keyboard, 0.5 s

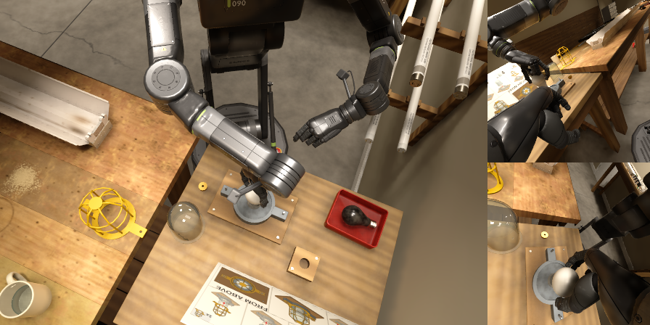R 67 833 285, 12 97 -23, -43 26 87, 63, tips 15 7 125, 24 85 125, 7 86 125, -10 40 66, -22 39 59. L 218 889 485, -35 94 0, 81 31 50, 27, tips 15 -18 124, 16 -76 125, 6 -44 74, -10 -40 66, -22 -39 60. Base. Camera 947, 4 91 40, 100 -4 0

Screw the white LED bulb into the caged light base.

R> x23 thumb 0 7 0 index -1 -7 0 middle 0 -7 0
